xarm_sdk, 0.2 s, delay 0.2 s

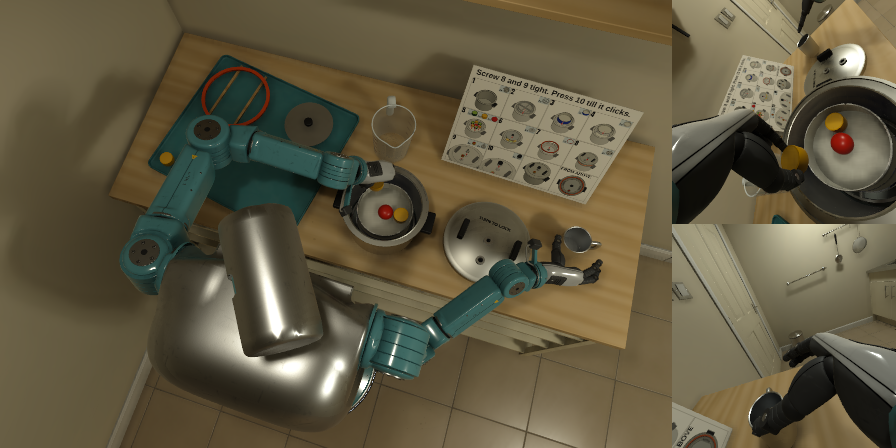R 422 -603 156, 84 -29 -45, -33 -94 0, 92, tips 15 -7 124, 21 101 125, 4 100 125. L 437 -85 197, 17 12 -98, -57 82 0, 21, tips 16 -22 124, 14 -71 126, 7 -45 63. Base. Camera -42 -202 1395, 27 14 -95, 32 -95 -5
right.set_servo_cartesian([422.3, -603.1, 155.7, 179.9, -63.3, -19.1])
right.set_gripper_position(817)
right.move_thumb(15.1, -6.9, 124.2)
right.move_index(20.6, 100.6, 125.3)
right.move_middle(4.2, 100.2, 125.2)
left.set_servo_cartesian([437.4, -84.7, 196.8, 179.8, 12.3, -145.3])
left.set_gripper_position(187)
left.move_thumb(16.5, -21.7, 124.5)
left.move_index(14.2, -70.9, 125.5)
left.move_middle(6.5, -44.8, 62.8)
base.move(0.0, 0.0, 0.0)

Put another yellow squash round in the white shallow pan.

right.set_servo_cartesian([422.4, -602.9, 155.8, 179.9, -63.4, -19.0])
right.set_gripper_position(823)
right.move_thumb(15.1, -7.7, 124.3)
right.move_index(20.6, 100.5, 125.3)
right.move_middle(4.3, 100.1, 125.1)
left.set_servo_cartesian([437.0, -98.6, 198.0, 180.2, 12.2, -146.9])
left.set_gripper_position(55)
left.move_thumb(17.3, -32.8, 122.4)
left.move_index(15.7, -60.0, 123.5)
left.move_middle(6.5, -44.8, 62.7)
base.move(0.1, 0.0, 0.0)
